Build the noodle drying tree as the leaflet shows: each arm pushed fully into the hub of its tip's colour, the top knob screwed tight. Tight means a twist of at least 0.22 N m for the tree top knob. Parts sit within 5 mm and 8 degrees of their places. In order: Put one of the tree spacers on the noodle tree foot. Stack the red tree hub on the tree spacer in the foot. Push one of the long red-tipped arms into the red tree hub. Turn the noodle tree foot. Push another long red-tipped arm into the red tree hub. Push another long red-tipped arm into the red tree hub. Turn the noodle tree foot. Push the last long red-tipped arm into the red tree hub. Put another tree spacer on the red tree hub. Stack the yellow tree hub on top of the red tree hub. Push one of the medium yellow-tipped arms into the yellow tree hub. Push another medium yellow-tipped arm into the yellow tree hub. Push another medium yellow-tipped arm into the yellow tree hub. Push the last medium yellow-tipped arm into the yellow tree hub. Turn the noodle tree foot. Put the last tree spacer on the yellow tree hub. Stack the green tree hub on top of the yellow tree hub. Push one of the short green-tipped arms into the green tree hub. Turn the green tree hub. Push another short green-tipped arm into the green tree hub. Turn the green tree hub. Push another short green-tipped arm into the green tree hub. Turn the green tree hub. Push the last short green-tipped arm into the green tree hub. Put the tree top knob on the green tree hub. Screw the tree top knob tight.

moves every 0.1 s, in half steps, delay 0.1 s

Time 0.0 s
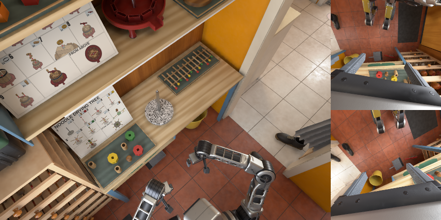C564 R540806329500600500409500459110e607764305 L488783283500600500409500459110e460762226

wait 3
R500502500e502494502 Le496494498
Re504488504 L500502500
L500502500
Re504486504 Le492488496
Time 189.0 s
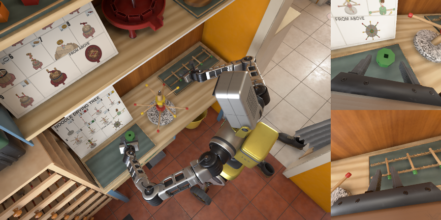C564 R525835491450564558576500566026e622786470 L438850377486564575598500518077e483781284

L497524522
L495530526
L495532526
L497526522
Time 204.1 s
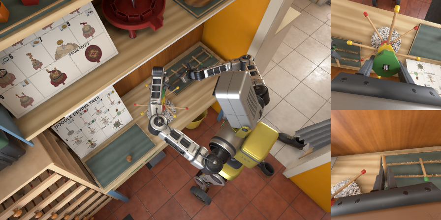C564 R516825480438564546560500580009e620782471 L488801429500600500423500436059e488748357

R504420406500472500500
R503424402500472500500
R501428398500470500500
R501434392498468498500
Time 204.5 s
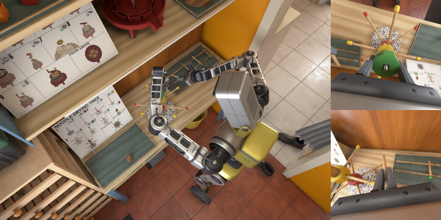C564 R517810462431564534544500590009e621778473 L488801429500600500423500436059e488748357

R503448386498466498500
R503460386500466500500
R495476398500470500500
R484488415500476500500
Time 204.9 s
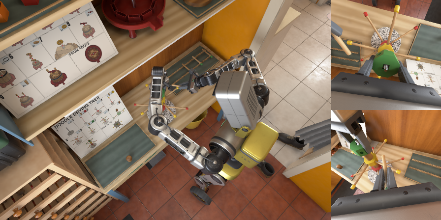C564 R518799438425564516521500598009e616774473 L488801429500600500423500436059e488748357

R473496443500484500500
R467498470500490500500
R471500489
R480502499
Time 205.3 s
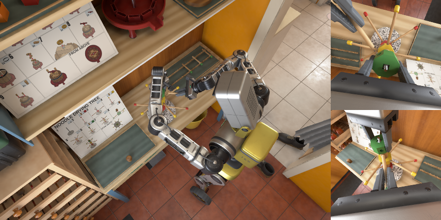C564 R512799427424565508510500600009e605775472 L488801429500600500423500436059e488747357

R488500501
R494500500
hold
hold
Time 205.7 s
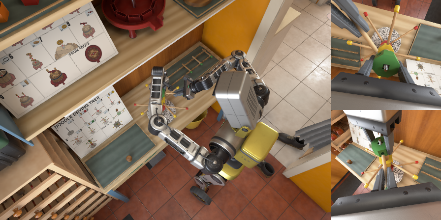C564 R510799427424565508510500600009e603775472 L488801429500600500423500436059e488748357

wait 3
R498500500
R496500500
R494500498
R490500500
R488500503
